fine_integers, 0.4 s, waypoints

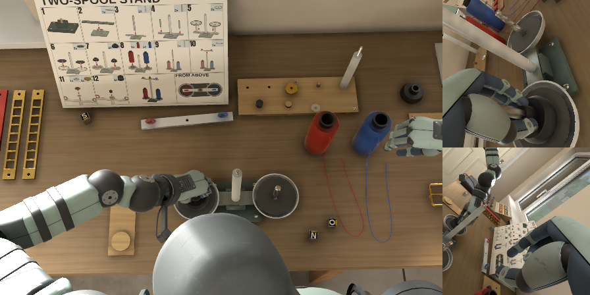R 381 -284 1072, 8 42 -90, 20 88 43, 7, tips 13 25 104, 13 53 106, 6 36 62, -9 33 55. L 368 90 839, 6 0 -100, -42 91 -2, 17, tips 13 -25 105, 18 -53 105, 3 -55 105, -10 -48 102. Base. Camera 77 30 1935, 35 0 -94, -3 -100 -1
38106,-28391,107173,3255,30114,6747,720,1289,2506,10405,1280,5347,10566,556,3626,6222,-854,3343,5535,36826,8989,83874,-6696,30135,-137,1662,1324,-2458,10452,1832,-5271,10529,346,-5490,10511,-1038,-4822,10218,0,0,0

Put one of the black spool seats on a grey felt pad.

38094,-28394,107172,3253,30117,6736,773,1284,2505,10400,1264,5331,10563,545,3688,6140,-853,3342,5494,36841,9021,83908,-6706,30122,-134,1917,1235,-2322,10467,1832,-5371,10529,346,-5590,10511,-1038,-5022,10218,4,9,2
